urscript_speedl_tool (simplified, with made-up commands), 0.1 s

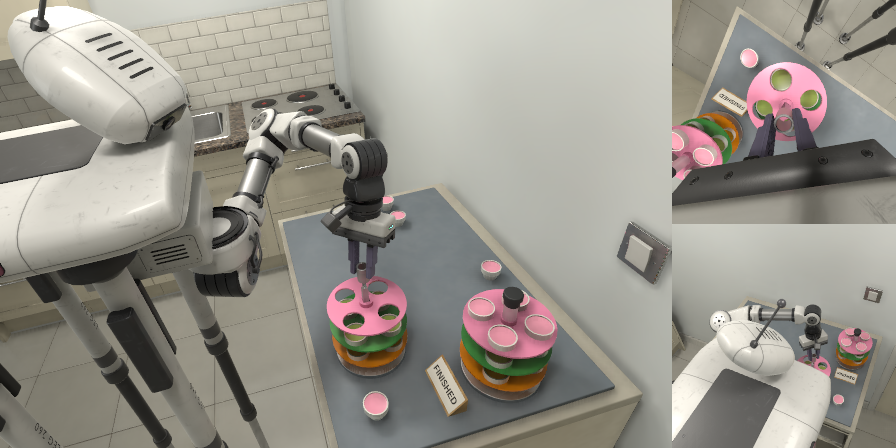R -9 548 612, -10 98 -16, -85 0 52, 24. Base. Camera 808, -7 58 81, 99 11 0

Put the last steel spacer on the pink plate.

speedl(in_tool([-0.005, 0.000, 0.028, 0.00, 0.00, 0.00]), a=5)
rq_move(254)
set_base([0.000, 0.000, 0.00])
